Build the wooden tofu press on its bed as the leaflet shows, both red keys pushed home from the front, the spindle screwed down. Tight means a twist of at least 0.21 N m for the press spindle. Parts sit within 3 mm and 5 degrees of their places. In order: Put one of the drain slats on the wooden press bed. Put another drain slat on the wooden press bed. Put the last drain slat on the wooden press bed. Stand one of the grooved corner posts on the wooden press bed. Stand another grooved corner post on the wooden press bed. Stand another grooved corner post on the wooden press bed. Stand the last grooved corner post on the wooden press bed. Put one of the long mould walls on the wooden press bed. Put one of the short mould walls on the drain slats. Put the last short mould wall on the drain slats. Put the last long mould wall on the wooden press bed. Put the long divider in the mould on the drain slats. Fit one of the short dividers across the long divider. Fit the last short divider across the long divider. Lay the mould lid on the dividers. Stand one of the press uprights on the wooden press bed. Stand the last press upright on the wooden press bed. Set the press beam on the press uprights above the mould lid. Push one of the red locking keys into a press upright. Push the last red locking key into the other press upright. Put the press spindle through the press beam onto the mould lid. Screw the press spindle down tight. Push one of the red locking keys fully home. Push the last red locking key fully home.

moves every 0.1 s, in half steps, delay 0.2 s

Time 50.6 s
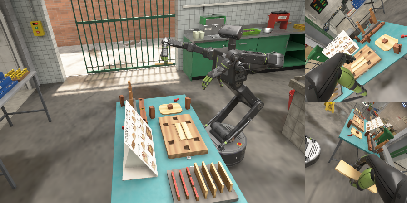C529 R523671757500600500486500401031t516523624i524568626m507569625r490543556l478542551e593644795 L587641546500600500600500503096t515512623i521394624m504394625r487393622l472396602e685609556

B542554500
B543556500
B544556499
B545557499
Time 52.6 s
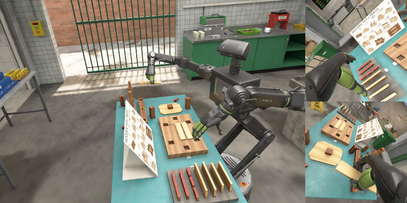C529 R489671639500600500486500401031t515523624i524568626m507569625r490543556l478542551e559644676 L552641428500600500600500503096t515512623i521394624m504394625r487393622l472396602e650609436

hold
hold
hold
hold
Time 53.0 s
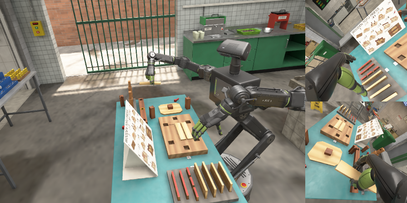C529 R489671639500600500486500401031t515523624i524568626m507569625r490543556l478542551e558644675 L552641428500600500600500503096t515512623i521394624m504394625r487393622l472396602e649609435

hold
hold
hold
R506482487500494500500
R511470470499486501500
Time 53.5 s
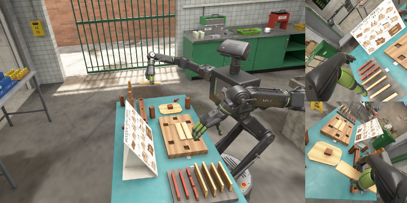C529 R488671639500600500486500401031t515523624i524568626m507569625r490543556l478542551e558644675 L552641428500600500600500503096t515512623i521394624m504394625r487393622l472396602e649609435

R520486435497472500500
R528512405497458500500
R532524392497450500500
R533526388496448499500
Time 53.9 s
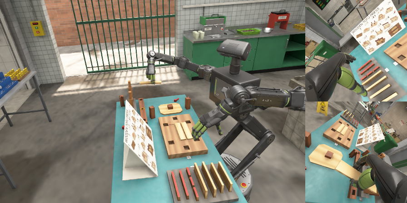C529 R491668632500600499497499400031t515523624i524568626m507569625r490543556l478542551e555644673 L552641428500600500600500503096t515512623i521394624m504394625r487393622l472396602e649609435

R533526390496450499500
R534526389496450499500e449510455
R533526390494450498500
R533526390494448498500
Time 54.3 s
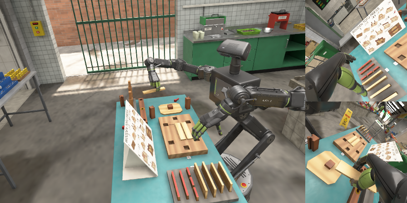C529 R497674608501600497534497406031t515523624i524568626m507569625r490543556l478542551e547648666 L552641428500600500600500503096t515512623i521394624m504394625r487393622l472396602e649609435

R534526389496448499500
R534526389497450497500
R534526389497450497500
R534526389496450496500e451514392
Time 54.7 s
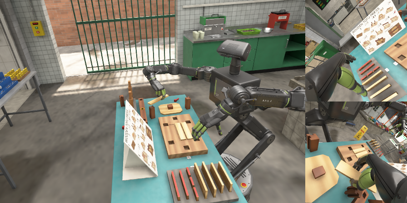C529 R504680584504600495567493426031t515523624i524568626m507569625r490543556l478542551e534651652 L552641428500600500600500503096t515512623i521394624m504394625r487393622l472396602e649609435

R535526392496450496500e459512386
R533526390497448497500e467512374
R533528390497450497500e476512367
R533526390497450497500e489504362
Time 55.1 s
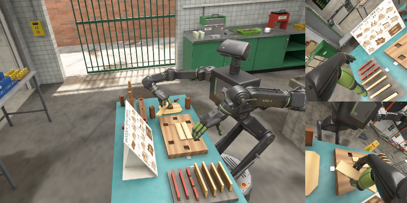C529 R510685563509600495587490452031t515523624i524568626m507569625r490543556l478542551e524654630 L552641428500600500600500503096t515512623i521394624m504394625r487393622l472396602e649608435

R533524396497452497500e499488363
R531524405497456497500e509476369
R523532432499468499500e515484401
R513540461499480501500e515502435
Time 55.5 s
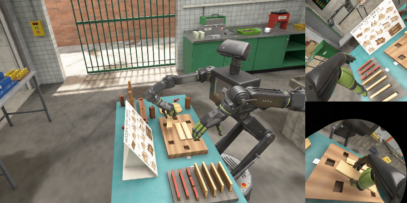C529 R518692539513599497598487489031t515523624i524568626m507569625r490543556l478542551e521655600 L552641427500600500600500503096t515512623i521394624m504394625r487393622l472396602e649609435

R506534484497490500500
R501524499
R500510503
hold
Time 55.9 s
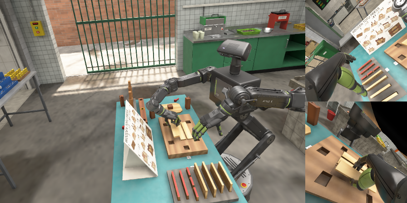C529 R522700525515599500598486511031t515523624i524568626m507569625r490543556l478542551e523654585 L552641427500600500600500503096t515512623i521394624m504394625r487393622l472396602e649609435

hold
hold
hold
hold
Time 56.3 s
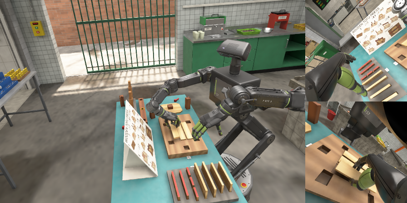C529 R522702525515599499598486511031t515523624i524568626m507569625r490543556l478542551e524655584 L552641427500600500600500503096t515512623i521394624m504394625r487393622l472396602e649609435

R500498506
hold
hold
hold
hold
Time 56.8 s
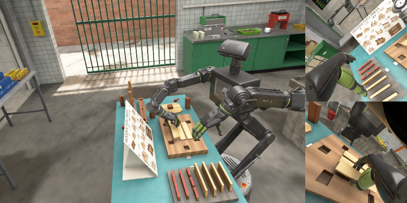C529 R521702525515599499598486511031t515523624i524568626m507569625r490543556l478542551e523655585 L552641427500600500600500503096t515512623i521394624m504394625r487393622l472396602e649609435

hold
R502498504
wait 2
R500512503501500499500
R499524504
R499522504501500499500
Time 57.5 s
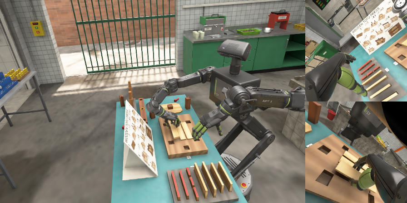C529 R521702525515599499598486511031t515523624i524568626m507569625r490543556l478542551e523655585 L552641427500600500600500503096t515512623i521394624m504394625r487393622l472396602e649609435

R500514503
hold
hold
R502500504t502515497i499492498m500493498
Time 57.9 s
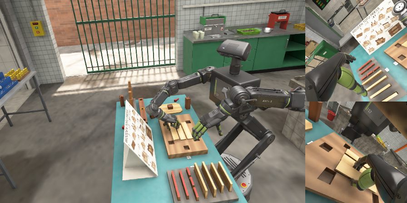C529 R521706525516599500598484510031t515523624i524568626m507569625r490543556l478542551e524658584 L552641427500600500600500503096t515512623i521394624m504394625r487393622l472396602e649609435

Rt501505499i499497499m500498499
Rt500499500i500501500m500501500
Rt500497500i500503500m500503500
Rt500495500i500505500m500505500
Rt500491500i500510500m500509500r500498504l501498502
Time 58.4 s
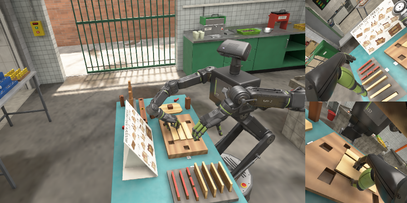C529 R521706526515599500598485510032t515522624i524569626m507570625r490543556l478542551e524658584 L552641427500600500600500503096t515512623i521394624m504394625r487393622l472396602e649609435

Rt500490500i500510500m500507500r500499504l500499503
Rt500489501i500506500m500503500r500498507l500499504
Ri500501500l500499503
Rt500492501i500498500r500500504l501497504
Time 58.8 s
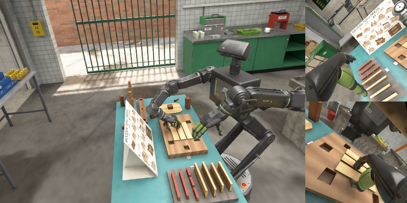C529 R521706526516599500598485510045t515518624i524579626m507578625r490541559l478541553e524658584 L552641427500600500600500503096t515512623i521394624m504394625r487393622l472396602e649609435

Rt500493500r500500502l501498503
Rr500500502l501500504
Rt500493500l500500502
Rr500500502l500500501
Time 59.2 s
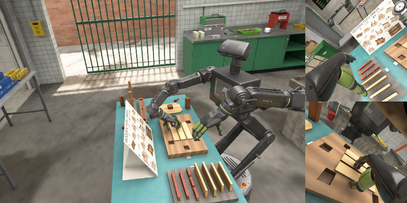C529 R522706526515599500598485510049t515515625i524579626m507578625r490541564l479539557e524658584 L552641427500600500600500503096t515512623i521394624m504394625r487393622l472396602e649609435

hold
R499498504t500497500i500499500
R498476506500502500500t500505499i500497499m499497499r500500499
R492452515500508500500t501514499i499493499m499494499r500500497l500501498
R476446543500526503500t501522497i499491499m499491498l501500497e481474561
R455458575502544504500t500499501i500502501m500502501r500500501l500500501e479480602
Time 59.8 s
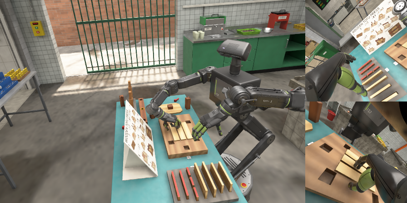C529 R521705526515599500598485510051t515512624i524577625m507578625r490541566l479539559e524657585 L552641427500600500600500503096t515512623i521394624m504394625r487393622l472396602e649609435

R443466591502554504500l500500502e486484618
R442470593503558505500l500500502e494484615
R443472591505558507500i500502500e504484610
R443470591505558507500e510482603
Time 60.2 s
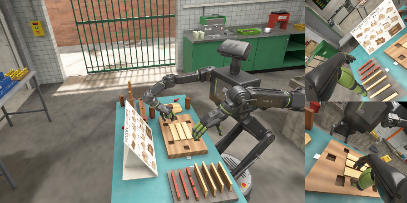C529 R512695539512599497598488482040t515521624i524575626m506575625r490540565l479539559e520653604 L552641427500600500600500503096t515512623i521394624m504394625r487393622l472396602e649608435

R443470591503556505500e519482597
R442472593503556505500
R443472591505556507500
R447476584505552507500
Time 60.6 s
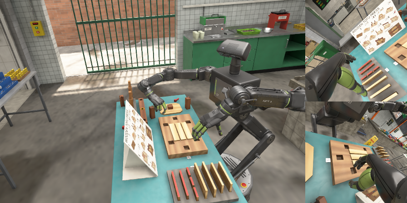C529 R499689558506600497581493442046t515516625i524577626m506577626r490541566l479539559e522649627 L552641427500600500600500503096t515512623i521394624m504394625r487393622l472396602e649609435

R455486572504544504500
R466500553503534503500
R482512529503520503500
R495518512
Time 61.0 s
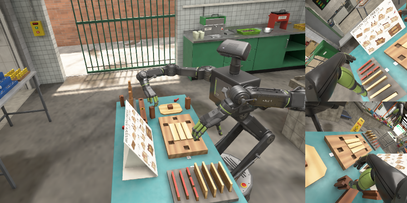C529 R488685576501600498553498415046t515516625i524577626m506577626r490541566l479539559e528647642 L552641428500600500600500503096t515512623i521394624m504394625r487393622l472396602e649609435

R500514503
hold
hold
hold
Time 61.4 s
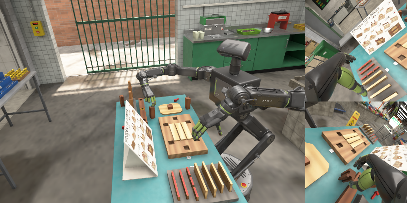C529 R485688580500600500545500411046t515516625i524577626m506577626r490541566l479539559e529648645 L552641428500600500600500503096t515512623i521394624m504394625r487393622l472396602e649609435

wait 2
R503498500
hold
R503498500
hold
